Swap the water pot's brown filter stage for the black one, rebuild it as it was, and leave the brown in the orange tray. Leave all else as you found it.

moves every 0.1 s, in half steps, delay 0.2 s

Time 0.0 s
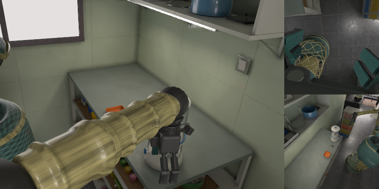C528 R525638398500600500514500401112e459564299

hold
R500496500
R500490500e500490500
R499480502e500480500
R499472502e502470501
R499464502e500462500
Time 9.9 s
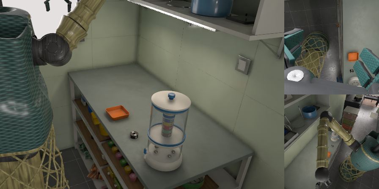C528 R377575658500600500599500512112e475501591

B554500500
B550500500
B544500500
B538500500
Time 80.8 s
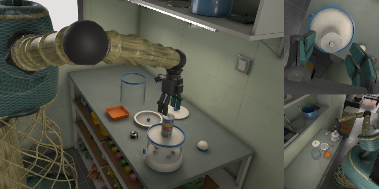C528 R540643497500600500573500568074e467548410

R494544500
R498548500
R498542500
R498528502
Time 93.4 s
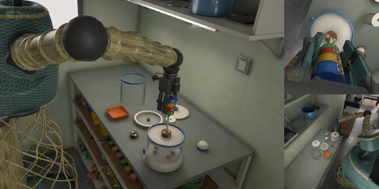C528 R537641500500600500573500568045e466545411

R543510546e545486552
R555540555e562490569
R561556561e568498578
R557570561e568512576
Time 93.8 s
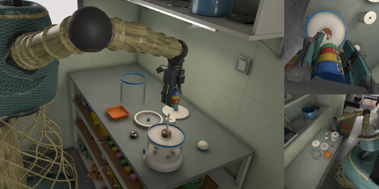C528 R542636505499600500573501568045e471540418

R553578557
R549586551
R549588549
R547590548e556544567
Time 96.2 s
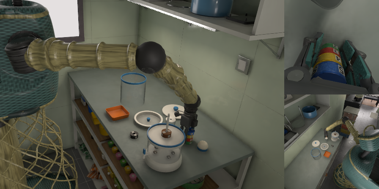C528 R575712537500600500573500568045e512577472

hold
hold
hold
hold
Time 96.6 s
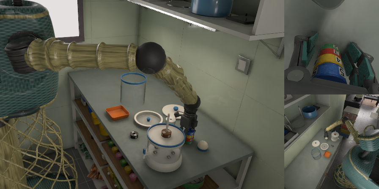C528 R575713537500600500573500569066e512577472

hold
hold
R500476500
R500450500e491470482
R498424502e487458475
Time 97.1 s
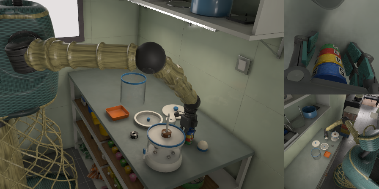C528 R575713537500600500573500568066e512577472

R498406500e482448471
R496394498502500502500e478442465
R491394490504500504500e474446455
R477398477511500511500e468464432
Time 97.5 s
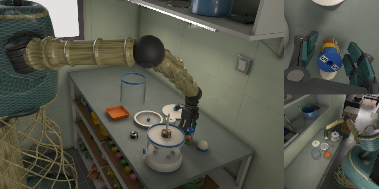C528 R575698537500600500573500569066e510568467

R466404464517502519500e459476410
R460408456521502521500e455490400
R457410454521500523500
R455410454521500523500
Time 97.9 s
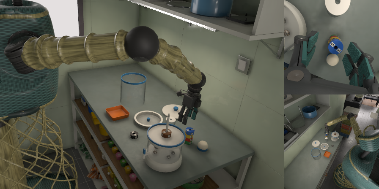C528 R570676533493599508573500568066e502559453

R454412454521500523500
R453412452521500523500
R455414452521500521500e450514423
R458424458521500519500
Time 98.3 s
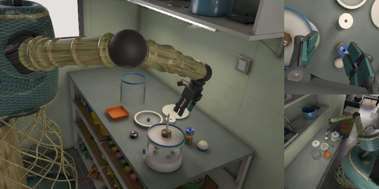C528 R561656523479595524573500568066e492558433

R462438462517500519500
R460460458515500517500
R453484452515498517500
R445506445519500519500
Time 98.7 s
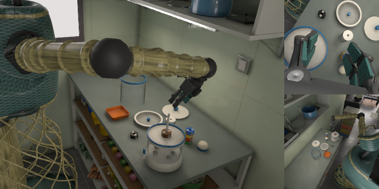C528 R552640513467587537573499568066e481561418

R447524443519500519500
R459552454513500513500
R475576473
R487588491e506528500
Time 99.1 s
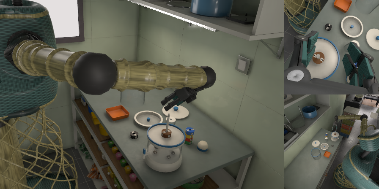C528 R541640502457576548573499568066e472569406

R494586502e517528509
R496568504
R498544504
R498520502
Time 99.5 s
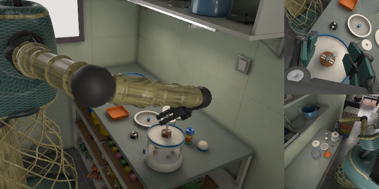C528 R538658498454574549573500568066e472575405

hold
hold
hold
R502518500
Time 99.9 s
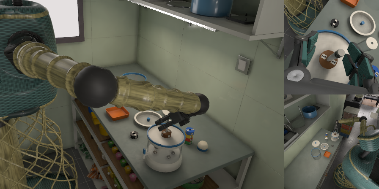C528 R538664498454574549573500568066e473576406

R502534502
R500540502
R500532502
R498518502
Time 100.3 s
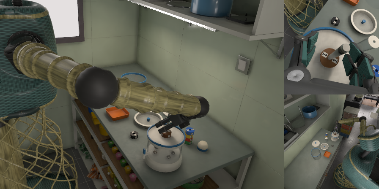C528 R538668498454574549573500568066e474577407

hold
hold
R500498502500500500460
R500500500500500500460
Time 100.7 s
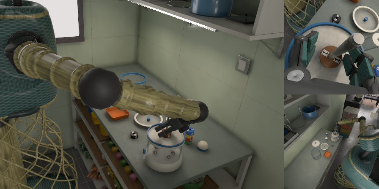C528 R538672498454574549573500568066e476578408

R498500500500500500460
R498498500500500500460
R496500498498500500490
R496500498498500500490
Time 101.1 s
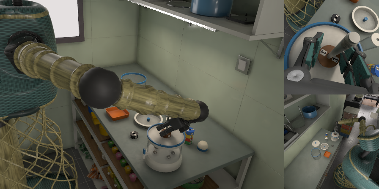C528 R539672498455574549573499568045e476578408

R496500496500500500490
hold
hold
R496500498
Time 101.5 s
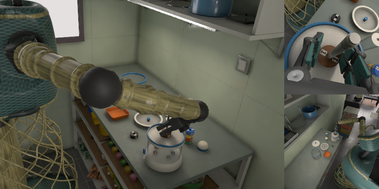C528 R539672498455574549573499568045e476578408

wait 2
R496478498
R496452498
R496432498
R496422498
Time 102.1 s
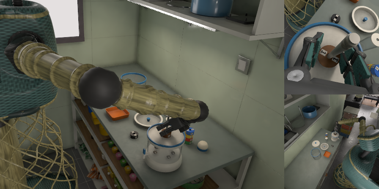C528 R539671498455574549573499568045e475578407

R496418500
R496418500e485490489
R496420500
R498418500
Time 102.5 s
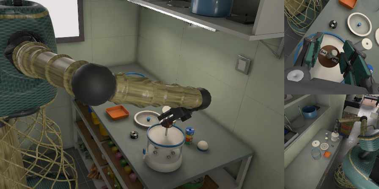C528 R539655498455575549573499568045e472574405

R496420500
R496426504
R491446515500496502500
R482474529500492502500
